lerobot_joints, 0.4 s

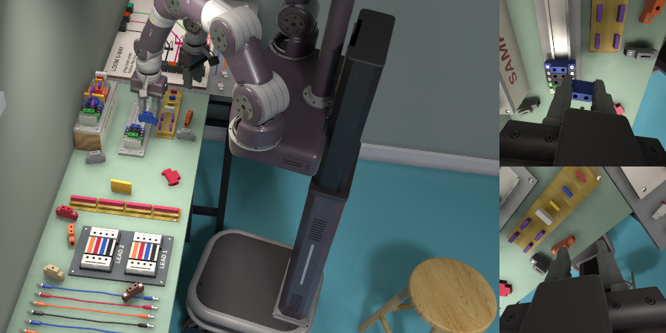R joints -1 23 47 104 1 5 20, 346 -185 123, 0 0 -100, -34 -94 0, 37. L joints -29 39 37 79 0 26 -58, 418 -10 120, -1 1 -100, -100 -4 1, 29. Torso joints 802. Base. Camera -127 1296 1378, 12 -69 -72, -95 -28 11
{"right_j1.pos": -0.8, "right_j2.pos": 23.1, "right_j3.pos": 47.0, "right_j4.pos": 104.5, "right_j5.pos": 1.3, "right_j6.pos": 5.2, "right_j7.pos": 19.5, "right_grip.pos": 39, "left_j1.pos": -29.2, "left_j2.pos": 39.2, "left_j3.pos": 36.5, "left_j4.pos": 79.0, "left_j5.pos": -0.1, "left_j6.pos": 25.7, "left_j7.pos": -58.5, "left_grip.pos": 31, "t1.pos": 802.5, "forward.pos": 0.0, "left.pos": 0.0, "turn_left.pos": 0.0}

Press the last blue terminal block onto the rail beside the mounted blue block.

{"right_j1.pos": -0.8, "right_j2.pos": 22.9, "right_j3.pos": 47.1, "right_j4.pos": 104.6, "right_j5.pos": 1.4, "right_j6.pos": 5.1, "right_j7.pos": 19.4, "right_grip.pos": 39, "left_j1.pos": -27.9, "left_j2.pos": 47.9, "left_j3.pos": 31.5, "left_j4.pos": 68.9, "left_j5.pos": 0.2, "left_j6.pos": 31.3, "left_j7.pos": -50.2, "left_grip.pos": 0, "t1.pos": 802.6, "forward.pos": -0.1, "left.pos": -0.1, "turn_left.pos": 0.0}
